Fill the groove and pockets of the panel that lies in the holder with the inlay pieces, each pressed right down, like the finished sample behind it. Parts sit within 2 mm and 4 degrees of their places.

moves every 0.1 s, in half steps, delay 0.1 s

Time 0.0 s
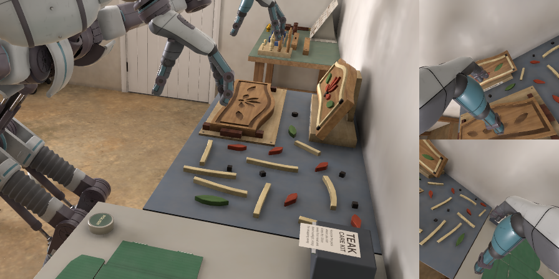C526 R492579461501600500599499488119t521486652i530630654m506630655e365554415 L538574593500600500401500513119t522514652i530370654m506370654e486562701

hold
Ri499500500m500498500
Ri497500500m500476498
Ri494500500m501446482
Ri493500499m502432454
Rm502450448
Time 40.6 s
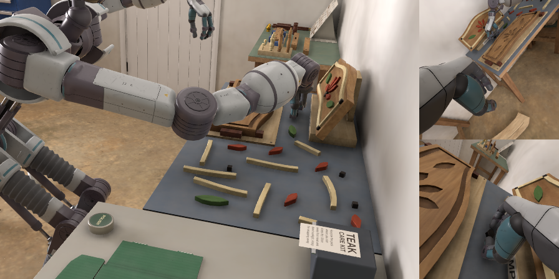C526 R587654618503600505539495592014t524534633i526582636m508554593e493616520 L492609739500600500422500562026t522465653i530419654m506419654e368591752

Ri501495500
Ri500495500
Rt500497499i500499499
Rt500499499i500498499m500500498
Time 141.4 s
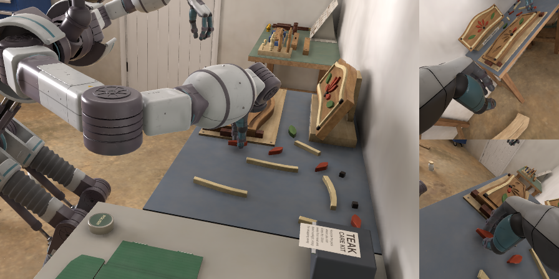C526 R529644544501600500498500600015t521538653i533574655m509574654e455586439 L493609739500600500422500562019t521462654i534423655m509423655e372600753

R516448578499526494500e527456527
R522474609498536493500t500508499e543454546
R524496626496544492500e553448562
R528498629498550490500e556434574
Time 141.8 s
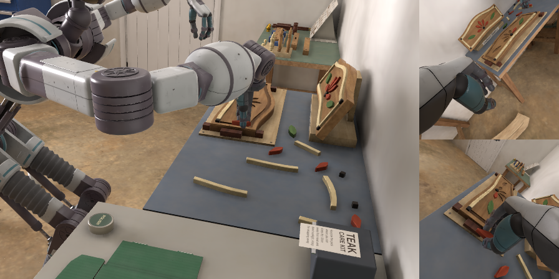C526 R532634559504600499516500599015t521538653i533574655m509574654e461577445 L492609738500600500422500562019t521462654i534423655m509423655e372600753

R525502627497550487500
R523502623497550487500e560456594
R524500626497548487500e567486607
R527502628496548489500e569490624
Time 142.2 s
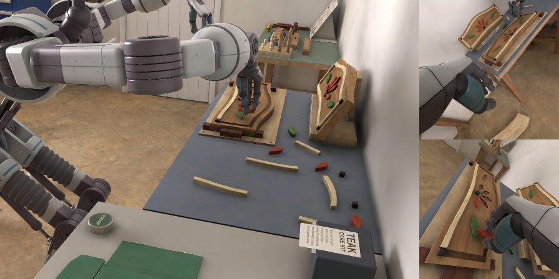C526 R538633586508599494550501587015t521538654i533574655m509574655e474564464 L492609739500600500422500562019t521462654i534423655m509423655e372600753

R526506622496542489500e561484633
R524504613496534489500e548482625
R513512578498522493500e532494591
R509514543498512496500e518504551
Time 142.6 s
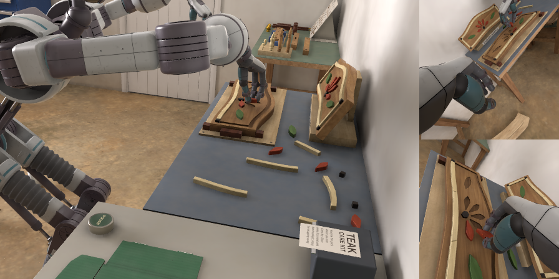C526 R543634612510599488574501567015t521538654i533574655m509574655e486562491 L493610739500600500422500562019t521462654i534423655m509423655e372600753

R506512515e508504522 Le500500500
Re504506508
hold
hold
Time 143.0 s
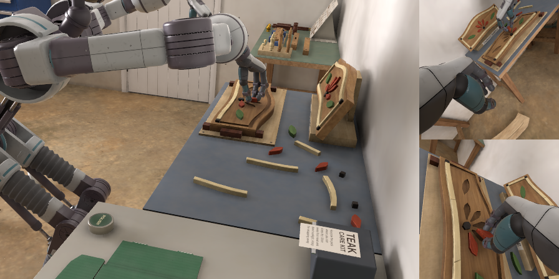C526 R545636617511598486578500563015t521538654i533574655m509574655e489562498 L492610738500600500422500562019t521462654i534423655m509423655e372600752

hold
hold
R498510499502500501500
R498518499
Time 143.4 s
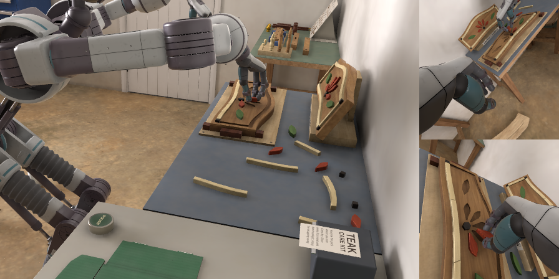C526 R545636617511598487577500563015t521538654i533574655m509574655e489562498 L492609739500600500422500562019t521462654i534423655m509423655e372600753

R500516500502500501500
R499510502
R497506503
R496504505
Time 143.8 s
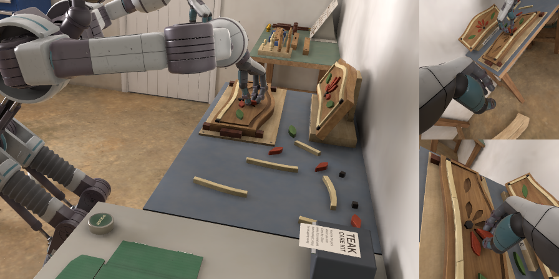C526 R544639617510599487578500563015t521538654i533574655m509574655e489565497 L493610739500600500422500562019t521462654i534423655m509423655e372600753

R496502505
R496500505
hold
hold
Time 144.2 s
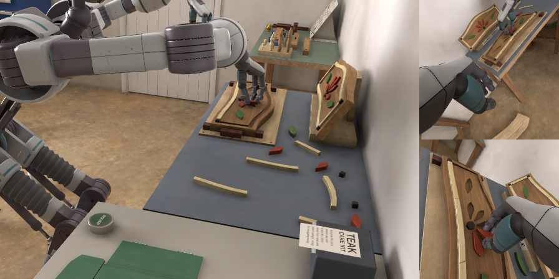C526 R543640618510599487577500563015t521538654i533574655m509574655e489565498 L492609739500600500422500562019t521462654i534423655m509423655e372600753

hold
Rt500504499i500498499m500498499
Rt500499500i500499500m500499500
Ri500501500m500501500
hold
Rt500499500i500502500m500502500
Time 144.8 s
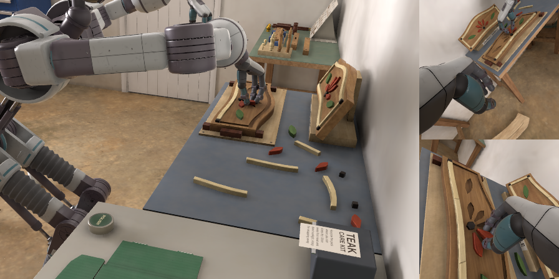C526 R543640618510599487577500563017t521537654i534575655m509574655e489565498 L492610739500600500422500562019t521462654i534423655m509423655e372600753

Ri500502500m500502500
Rt500495500i500506500m500505500
Rt500494500i500508500m500506500
Ri500505500
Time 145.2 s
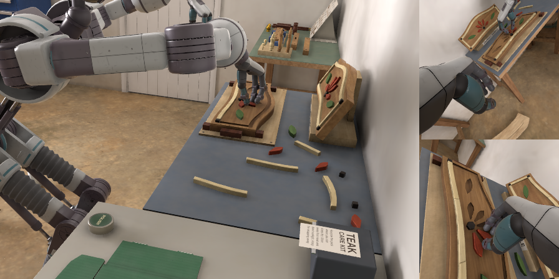C526 R544640618510599487577500563021t521536654i534578655m509577655e489565498 L493610739500600500422500562019t521462654i534423655m509423655e372600753

Rt501495500
hold
Rt502496500
R500494500503500503500
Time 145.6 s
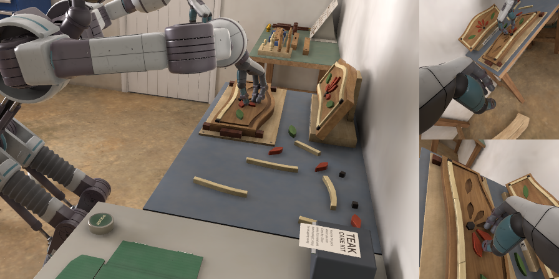C526 R544640618511599487577500563029t520533653i534583655m509582655e489565498 L493610739500600500422500562019t521462654i534423655m509423655e372600753

R500480500509498505500t503497500
R489480488515498510500e489502463
R471490469520498514500
R471504466517500514500t499503500
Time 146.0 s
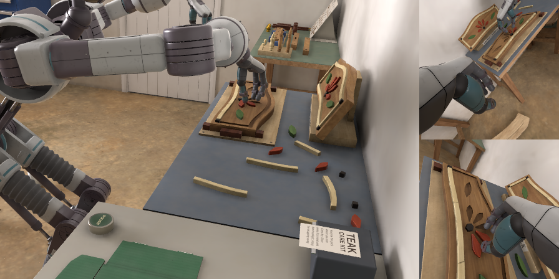C526 R543637618507600493577499564032t522530653i534583655m509582655e488565494 L493610739500600500422500562019t521462654i534423655m509423655e372600753

R485516480509500508500
R497518497
Rt499502500
hold
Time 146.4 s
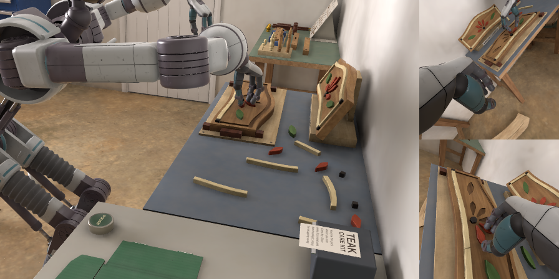C526 R539638614501600502577498564029t522533653i533582655m509582655e486569486 L492609738500600500422500562019t521462654i534423655m509423655e372600752

R500506500t500501500
hold
R501502498t500501500i501499500m500499500
R501490496t500502500i500499500
